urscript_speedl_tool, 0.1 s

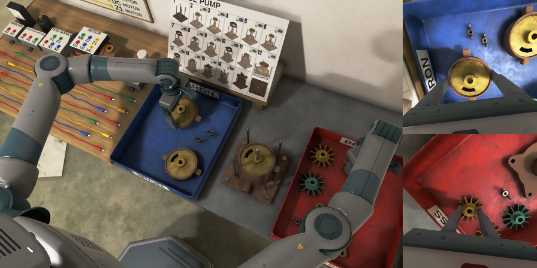R 385 1125 374, 0 100 0, -94 0 -33, 48. L -210 1103 613, 0 100 0, -43 0 -90, 120. Base. Camera 1980, -11 90 42, 99 12 0

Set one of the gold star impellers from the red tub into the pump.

speedl(in_tool([0.000, 0.000, 0.000, 0.00, 0.00, 0.00]), a=5) # right
rq_move(160) # right
speedl(in_tool([0.000, 0.000, 0.000, 0.00, 0.00, 0.00]), a=5) # left
rq_move(37) # left
set_base([0.000, 0.000, 0.00])
